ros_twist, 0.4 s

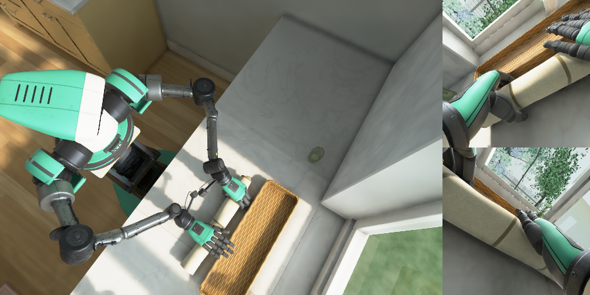R 648 -67 918, 49 1 -87, 87 -1 49, 28, tips 57 103 75, 27 143 97, 4 150 106, -18 145 98, -40 123 85. L 627 98 936, 6 -11 -99, -100 0 -6, 66, tips 15 -7 125, 21 -89 126, 4 -86 125, -12 -86 122, -27 -80 111. Base. Camera 715 -88 2082, -21 29 -93, 83 55 -2

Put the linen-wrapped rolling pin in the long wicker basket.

right_twist: {linear: {x: -0.005, y: -0.038, z: 0.068}, angular: {x: 0.00, y: 0.00, z: 0.00}}
right_gripper: {position: 0.028}
right_thumb: {thumb_x: -0.003, thumb_y: 0.000, thumb_z: -0.001}
right_index: {index_x: 0.000, index_y: 0.000, index_z: 0.000}
right_middle: {middle_x: 0.000, middle_y: 0.000, middle_z: 0.000}
right_ring: {ring_x: 0.000, ring_y: 0.000, ring_z: 0.000}
right_little: {little_x: 0.000, little_y: 0.000, little_z: 0.000}
left_twist: {linear: {x: 0.001, y: 0.000, z: 0.001}, angular: {x: 0.00, y: 0.00, z: 0.00}}
left_gripper: {position: 0.034}
left_thumb: {thumb_x: 0.000, thumb_y: -0.022, thumb_z: 0.000}
left_index: {index_x: 0.000, index_y: 0.026, index_z: 0.000}
left_middle: {middle_x: 0.000, middle_y: 0.019, middle_z: 0.000}
left_ring: {ring_x: 0.000, ring_y: 0.018, ring_z: 0.000}
left_little: {little_x: 0.000, little_y: 0.006, little_z: -0.002}
cmd_vel: {linear: {x: 0.000, y: 0.000}, angular: {z: 0.000}}
